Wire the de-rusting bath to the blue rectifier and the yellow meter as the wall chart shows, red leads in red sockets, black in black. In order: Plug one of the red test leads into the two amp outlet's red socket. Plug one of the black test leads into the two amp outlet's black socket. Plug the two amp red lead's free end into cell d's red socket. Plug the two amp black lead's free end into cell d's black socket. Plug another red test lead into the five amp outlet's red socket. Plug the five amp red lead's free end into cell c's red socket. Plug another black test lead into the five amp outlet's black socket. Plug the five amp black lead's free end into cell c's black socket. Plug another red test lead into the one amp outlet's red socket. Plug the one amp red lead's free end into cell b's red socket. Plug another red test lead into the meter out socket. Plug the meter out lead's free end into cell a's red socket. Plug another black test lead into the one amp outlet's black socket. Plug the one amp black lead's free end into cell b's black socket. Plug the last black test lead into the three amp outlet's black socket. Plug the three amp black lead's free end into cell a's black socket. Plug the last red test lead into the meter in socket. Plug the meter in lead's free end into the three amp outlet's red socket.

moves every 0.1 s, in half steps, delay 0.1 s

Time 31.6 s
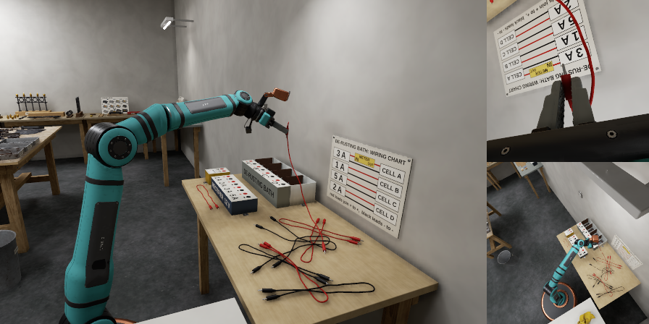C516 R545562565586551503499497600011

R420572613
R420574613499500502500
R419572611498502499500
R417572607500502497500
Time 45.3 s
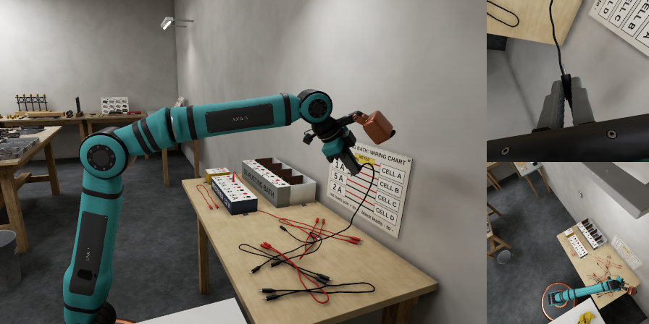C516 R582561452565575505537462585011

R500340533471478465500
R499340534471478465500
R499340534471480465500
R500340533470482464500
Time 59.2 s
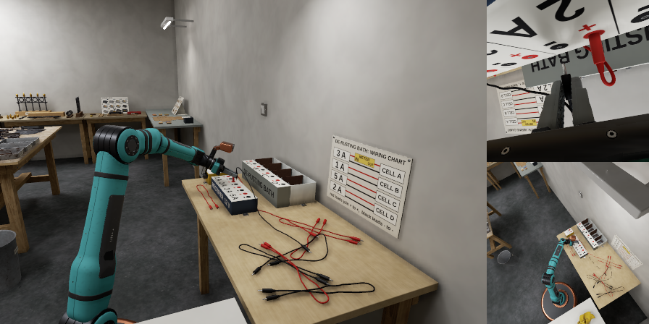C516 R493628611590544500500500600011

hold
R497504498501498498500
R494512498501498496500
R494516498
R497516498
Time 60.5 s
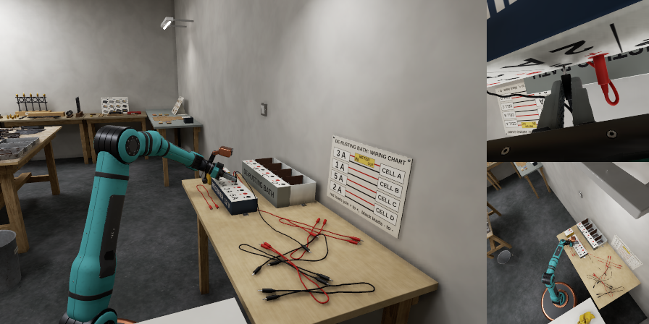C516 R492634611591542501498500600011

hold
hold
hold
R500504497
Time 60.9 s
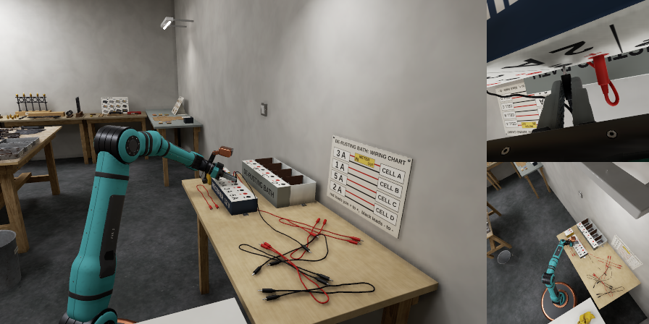C516 R492634611591542501499500600011

R500512497
R500520497
R500524497
R500522497
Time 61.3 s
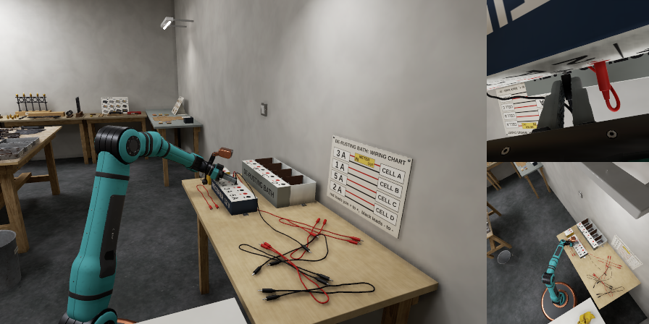C516 R492636611591541501499500600011

R500520497
hold
hold
R500506497
R500498497
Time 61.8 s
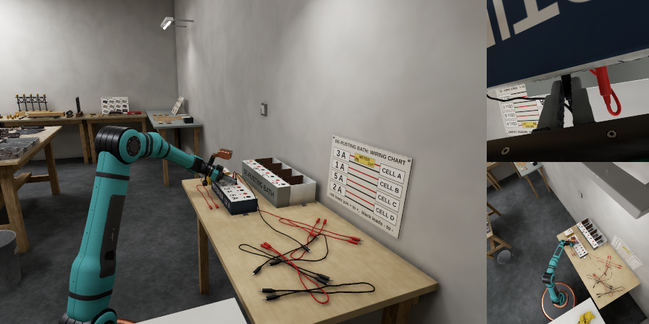C516 R492637611592540502499499600011

R500494497
hold
hold
R500494497501500498513
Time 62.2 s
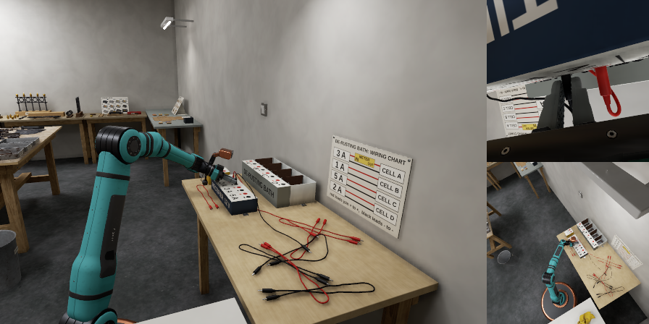C516 R492637611591542501499500600011

R495494496
R475492496
R452480496497498500500
R441448497489494501500
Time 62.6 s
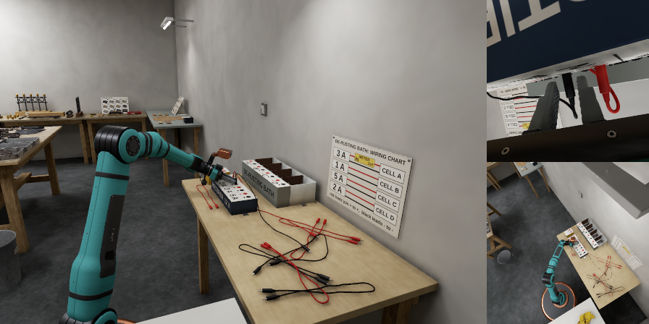C516 R488635611591542501498500600024

R444412497475488503500
R463378492461480505500
R485366483450474509500
R522376459439472513500
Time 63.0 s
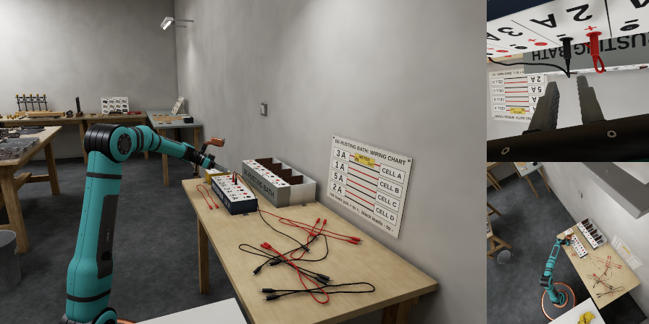C516 R480619611590544502489518598024

R553402432431474517500
R582434407430476519500
R596460392431480520500
R604476386434480523500
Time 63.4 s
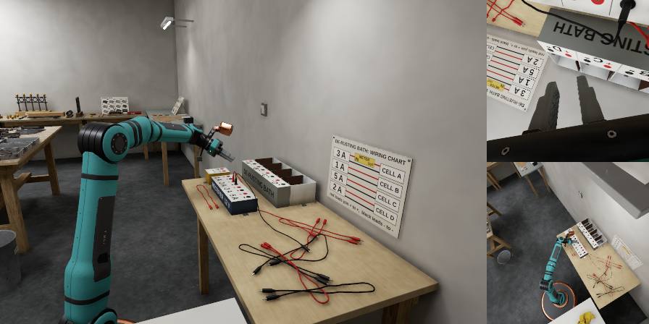C516 R491603598584554494470555578024

R605482387436480527500
R605490387438478531500
R605498387440476535500
R605508387442472539500
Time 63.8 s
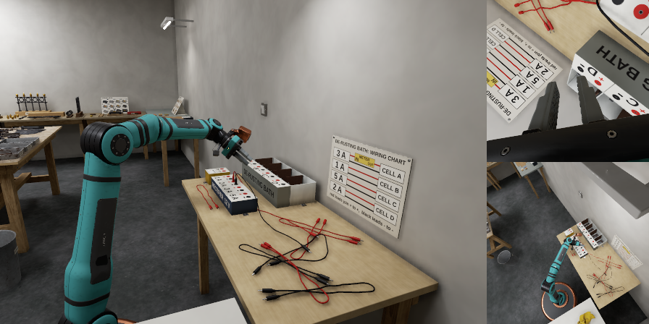C516 R511601577575563481449574545024

R604520388443470541500
R602532392446466544500
R599542392449464546500
R597552395454462550500
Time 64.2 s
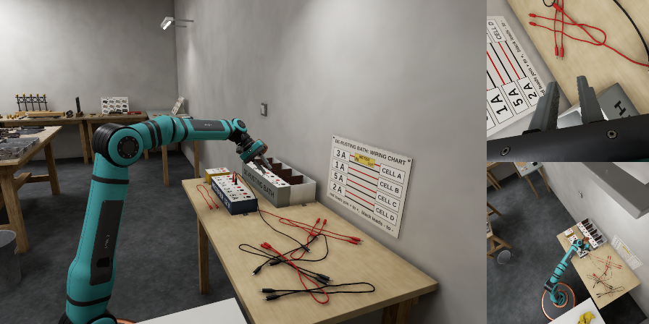C516 R531605556561573470425565506024

R596562400458460554500
R593568403463456555500
R592570404468456554500
R588572406474456550500
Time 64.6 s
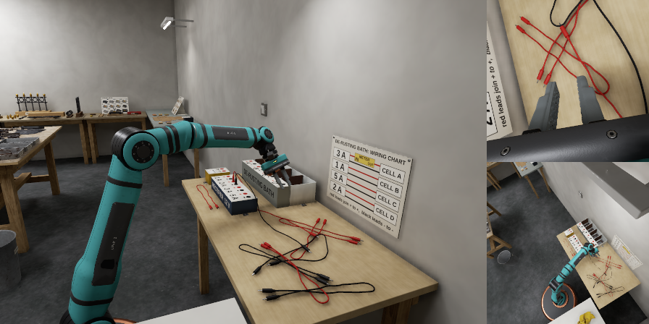C516 R551619536541583463411528465024

R581576411480460545500
R568578426487470536500
R552578439493480522500
R534566456496488512500
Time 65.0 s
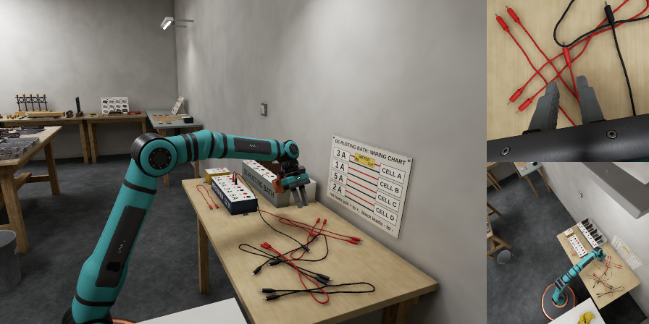C516 R564632522528588462416504446024

R520550470
R508526486
hold
R498500499
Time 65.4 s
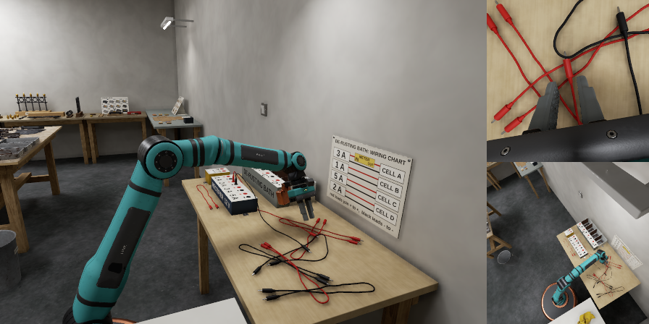C516 R568641517527589462418500443024

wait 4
R497498500
R496498502
hold
hold
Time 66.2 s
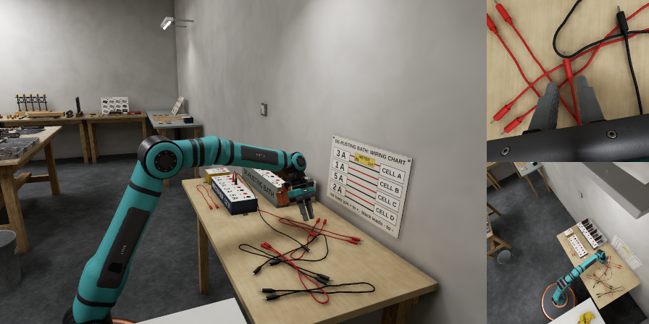C516 R567642518527588462418500443024

R498496499
hold
R500500497500500500495
R506518489
R512536481
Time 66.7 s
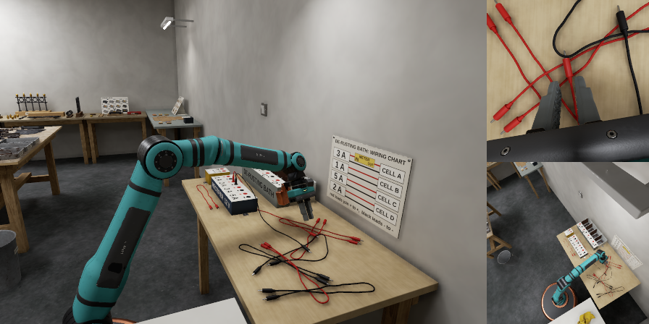C516 R568642517527588462418500443019

R517548475
R517550475
R513544480
R511536483
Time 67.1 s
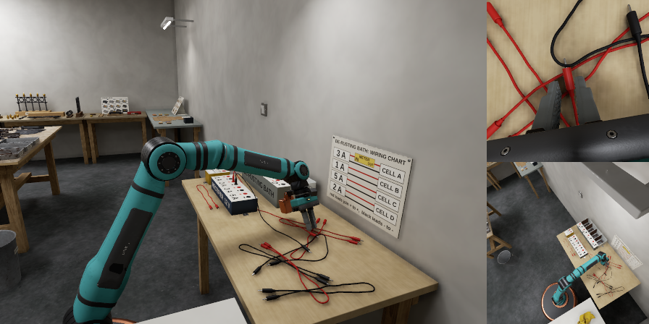C516 R571652513526589462418500443019

R506520489
hold
hold
hold
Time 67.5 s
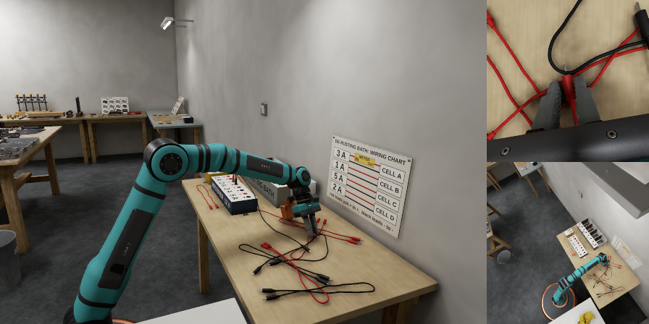C516 R572655511527588462418500443019

R497496500500500500481
hold
hold
hold
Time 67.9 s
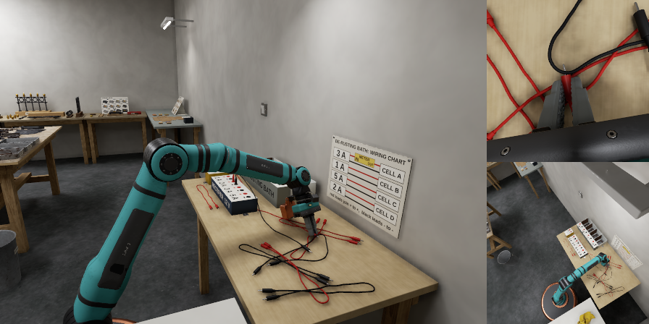C516 R572655511526588462418500443010

R498498499
hold
hold
R489486514
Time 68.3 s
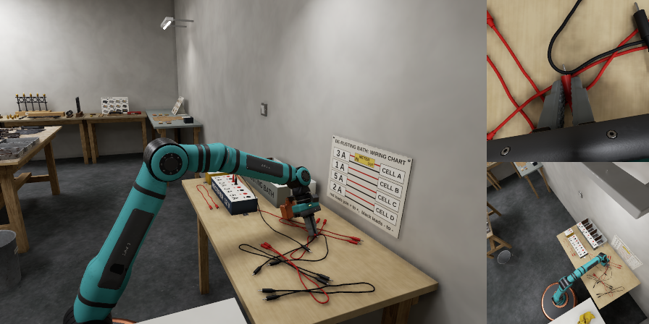C516 R572655511526589462418500443010

R482472524501502498500
R487438520503506492500
R498410509507514485500
R499390524513528470500
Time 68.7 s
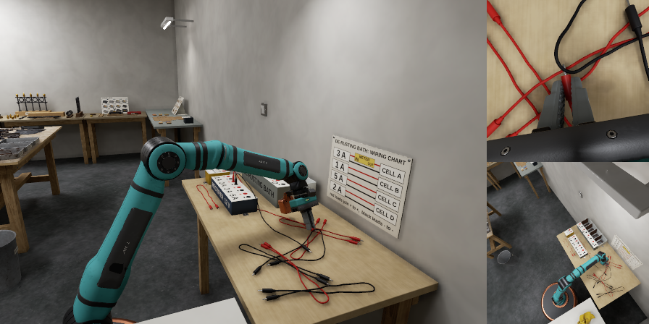C516 R570648515528588462417503445010

R492388549520542455500
R482392572526548444500
R478400577531548443500
R477404578536546444500
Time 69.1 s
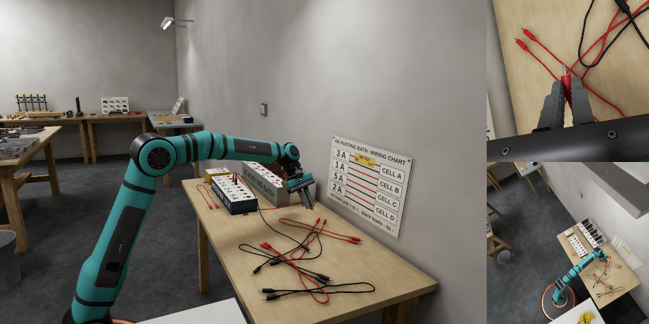C516 R568628524543583464410534471010

R477406578540546445500
R477408578544544446500
R476410580548542448500
R473414580552538452500
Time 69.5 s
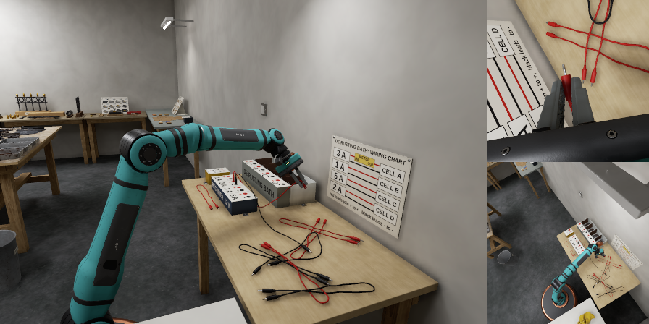C516 R564611539561573469425566510010

R472420585557536453500
R468428587558536454500
R466436590562534457500
R461448596563532461500
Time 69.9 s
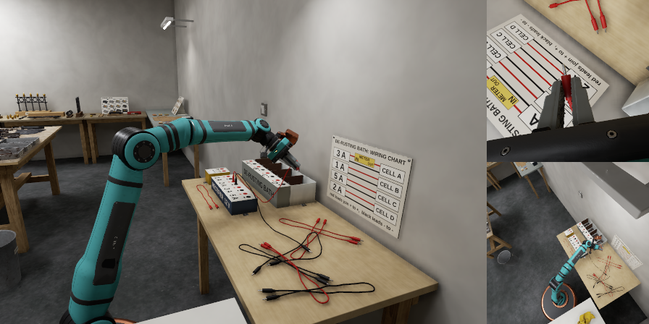C516 R558595558576561479458572556010

R457458601567528463500
R451476609571526467500
R447494614573524471500
R444516618574522474500
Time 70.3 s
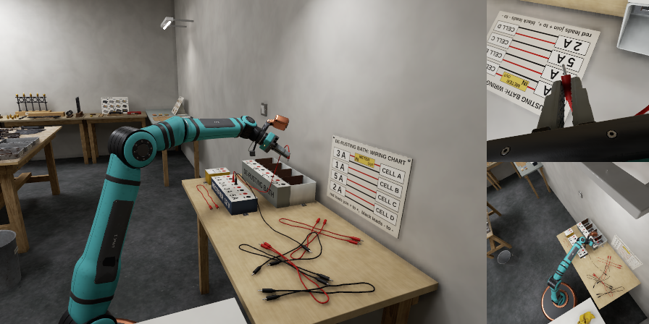C516 R550590578586550489485544588010

R446534618570518478500
R460560601561514484500
R480580575549510490500
R501594544531506493500
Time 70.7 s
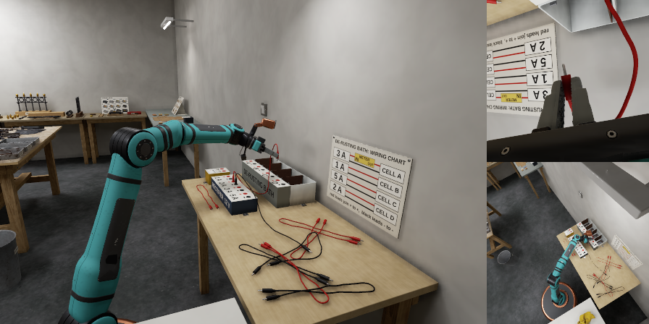C516 R542598596590543498497511599010

R511592521517502498500
R516578505
R514554498
R508530496
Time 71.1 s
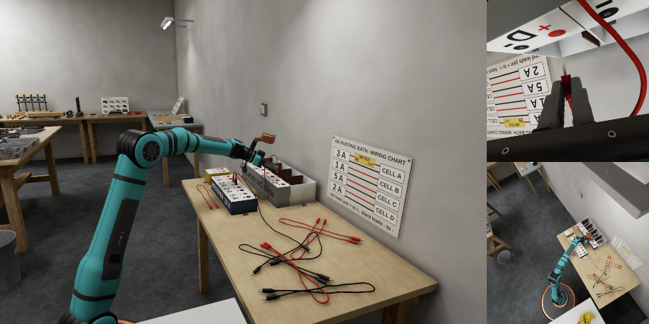C516 R544616601591541501499500600010

hold
hold
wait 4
R501498496
hold
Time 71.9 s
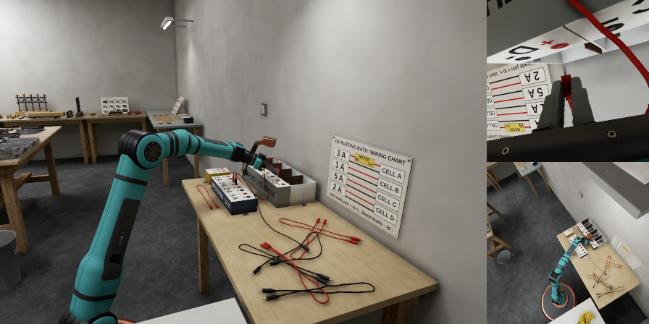C516 R545618601591541501499500600010

hold
hold
R498504499501500498500
R498514499501500496500
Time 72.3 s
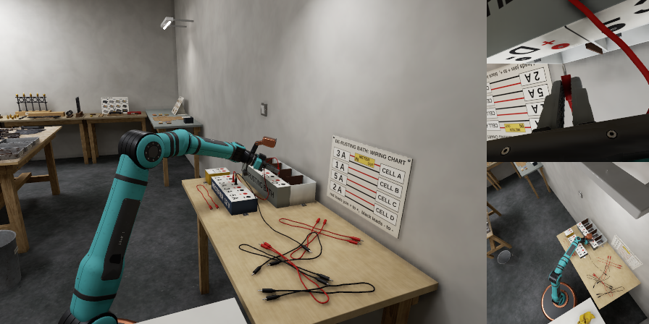C516 R545618601591541501499500600010

R498520499
R498518499
R500512497
R500510497
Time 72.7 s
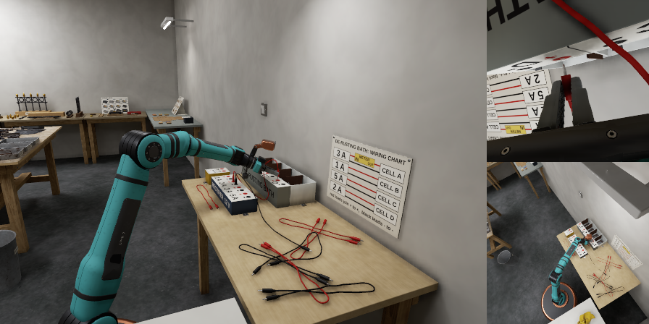C516 R545622601592539501499500600010

R500508497
R500506497
hold
hold
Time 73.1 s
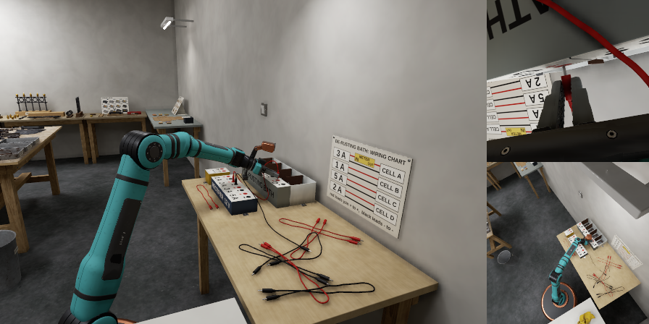C516 R545624601592539501499500600010

hold
R500504497
R500512497
R500520497
R500522497
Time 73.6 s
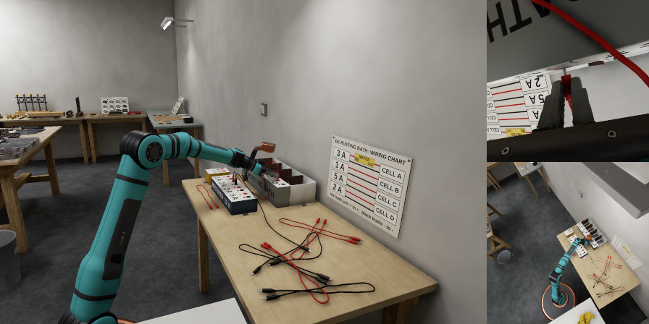C516 R545625601592539501499500600010

R500520497
R500518497
hold
R500514497
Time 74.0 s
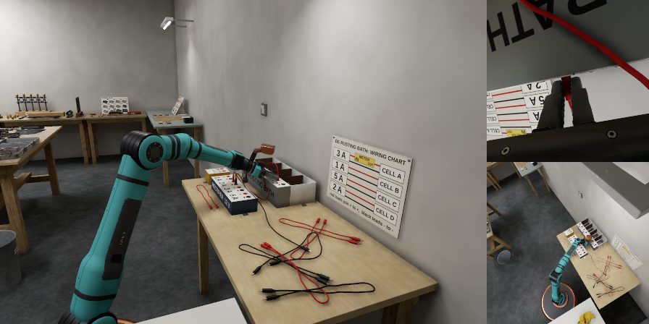C516 R545627601593538501499500600010

R500506497
R500498497
R500496497
R500494497
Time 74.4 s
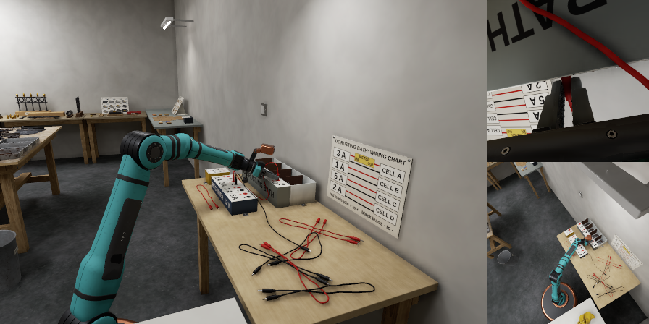C516 R545627601592538501499500600010

hold
hold
hold
R500494497500500500514
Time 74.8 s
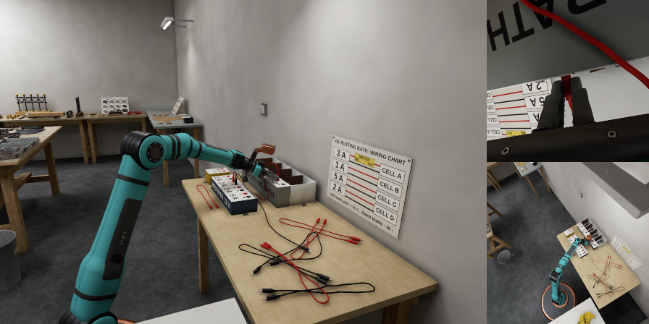C516 R545627601592540501499500600010

R495494496
R474490498
R451480498497498500500
R440444496484492501500
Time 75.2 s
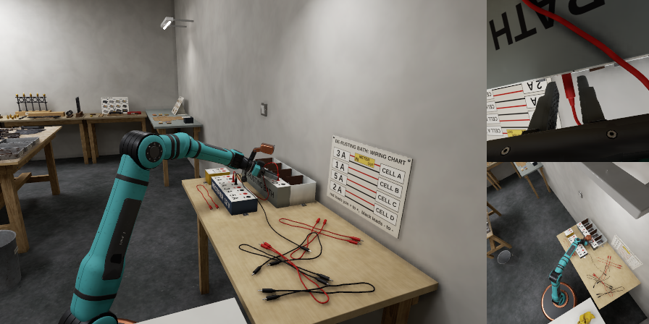C516 R541625601592540501499501600024

R444410494468486503500
R459382488451480505500
R476376479438474508500
R494402452430472512500
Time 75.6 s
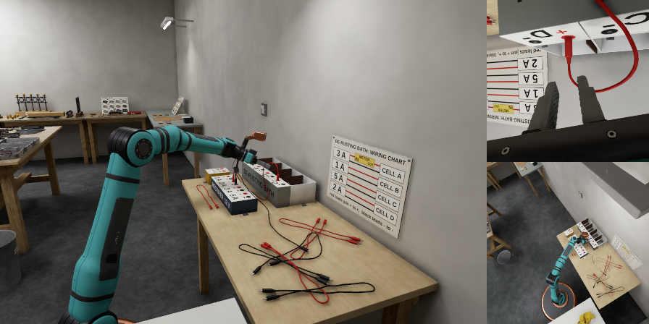C516 R533609600591541500489523597024

R505440425425472515500
R513484399423474521500
R518512382424476527500
R522532370425476531500
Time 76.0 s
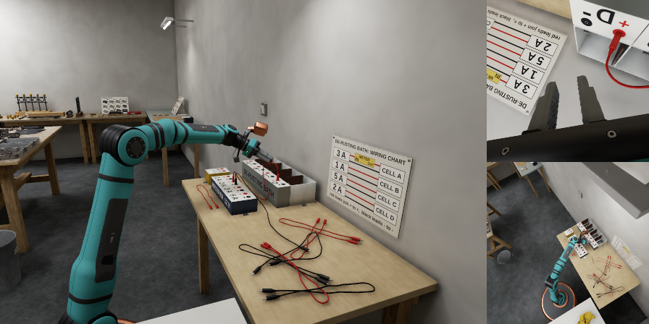C516 R534600586586550494468563571024

R524540364427474535500
R524544362431472537500
R524542362433470541500
R524542362437466545500
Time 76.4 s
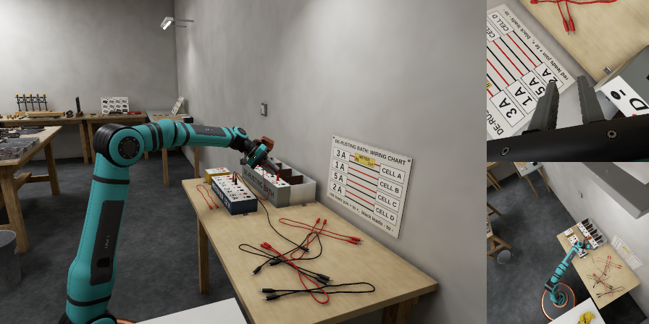C516 R539608561576563481443577529024

R522542360440464547500
R522542358445462551500
R522544358448460554500
R525546357453458554500
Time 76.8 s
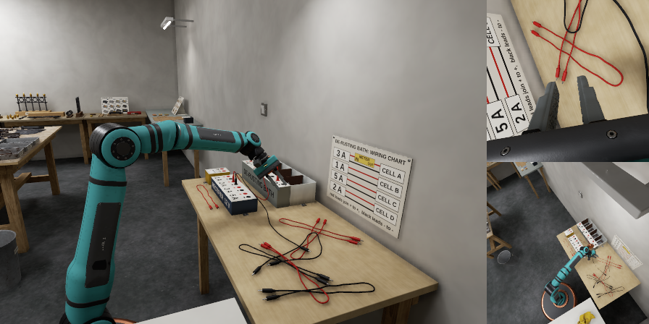C516 R543617535560575471420558486024

R524546359459454557500
R524548362466454557500
R525554367471456554500
R527566387480466542500
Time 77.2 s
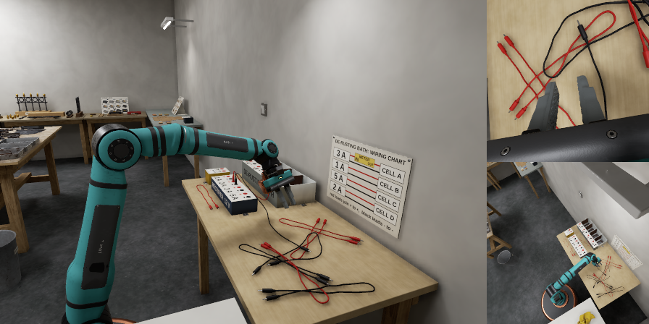C516 R548627506538586465417515447024

R529572411488476529500
R524566440495488516500
R518552463
R508528483499498502500
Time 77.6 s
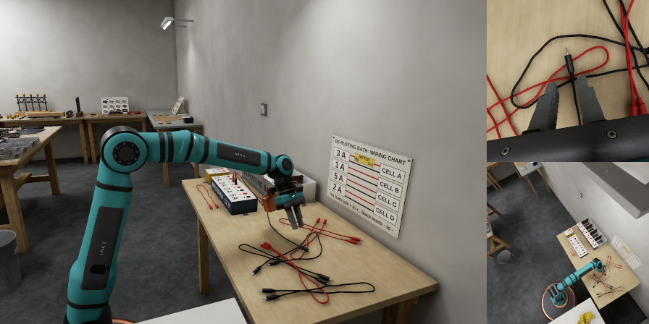C516 R553639493530589464422501437024

hold
hold
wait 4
R499498502
hold
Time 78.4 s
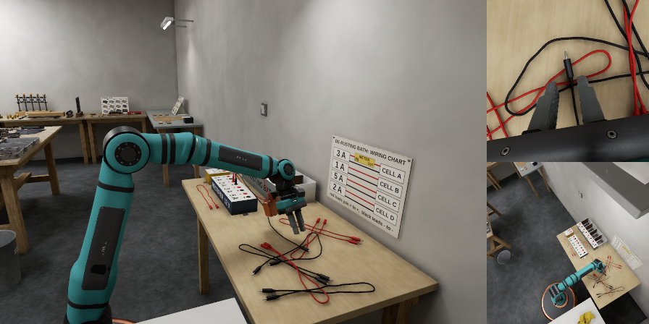C516 R554642492530588464423500437024

hold
hold
R503516490500500500494
R510536480500502500493
R517552475
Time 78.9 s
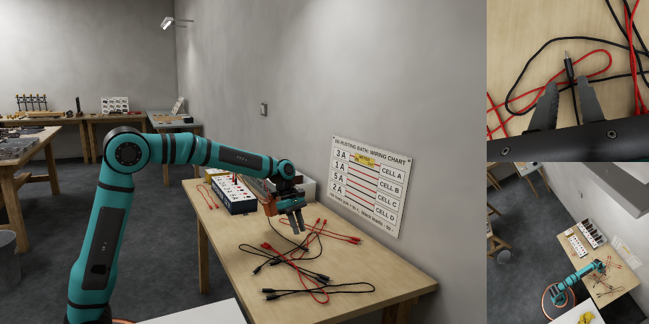C516 R554642492530588464423500437024

R518550476500500500500
R513542480
R509534485
R505522491
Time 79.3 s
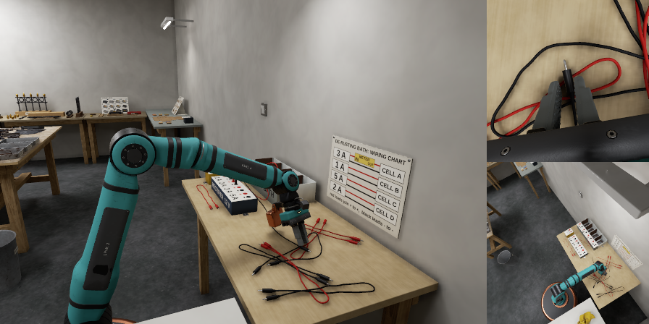C516 R557652487529588464422500437017

hold
R498498499
hold
R498496499500500500483
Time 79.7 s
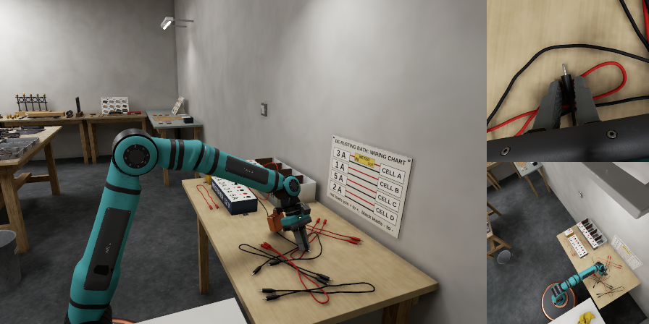C516 R558655486530588464422500437017

hold
hold
hold
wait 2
R498472503501502498500
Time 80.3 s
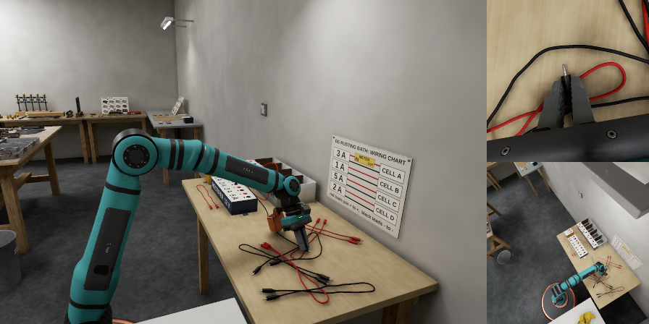C516 R558655486529589464422500437011

R498444509502506494500
R496410528506516482500
R494394546510528470500
R494386566519538456500
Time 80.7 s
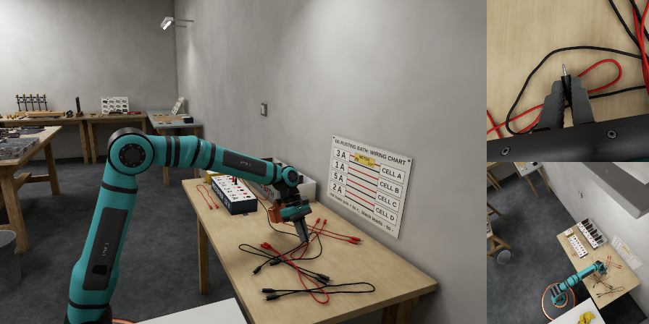C516 R558644489533587464419507442011

R494390579526544450500
R495400588532546446500
R495406588536546447500
R495408588542544446500
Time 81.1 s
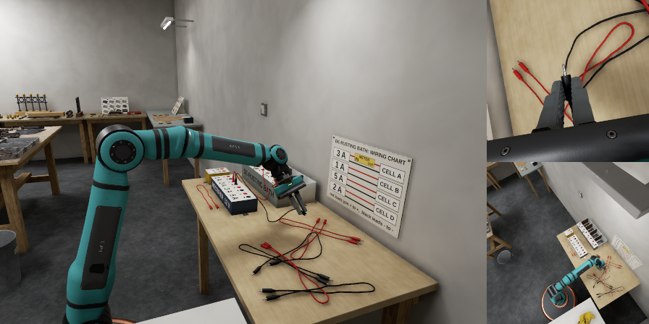C516 R557624504549580466414541472011

R494410586545544449500
R493412588549540450500
R491414589552538452500
R490420591556536455500
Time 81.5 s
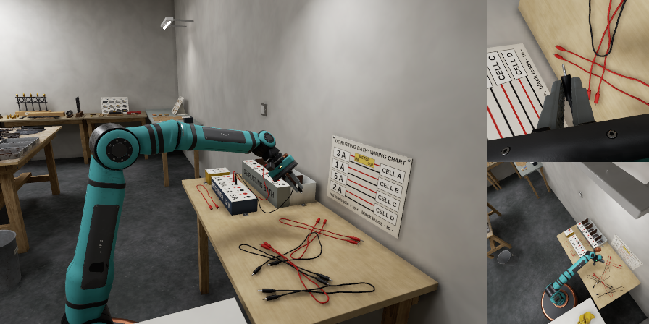C516 R556608521566570472430570511011

R489426593557536456500
R487438599560534458500
R484446602563532461500
R481456606567528463500
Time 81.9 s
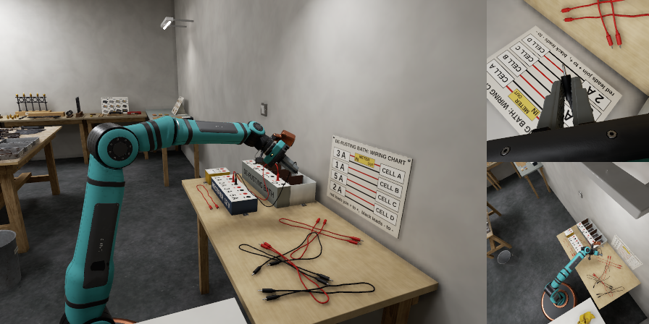C516 R554595539578559480458574553011

R477470611569526467500
R474486622570524471500
R472504628571524474500
R472522628571522477500
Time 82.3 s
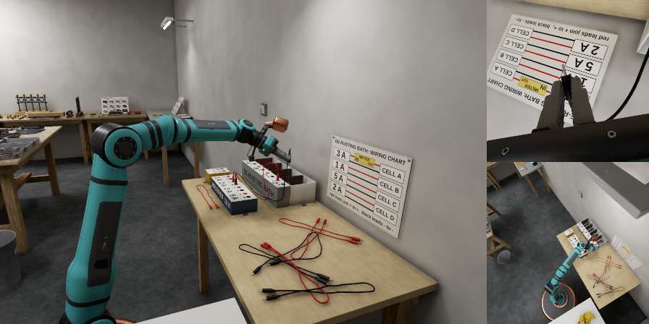C516 R550591564587547490486543589011

R474538622570518481500
R484562602559512485500
R497580576546508490500
R511592544528504494500
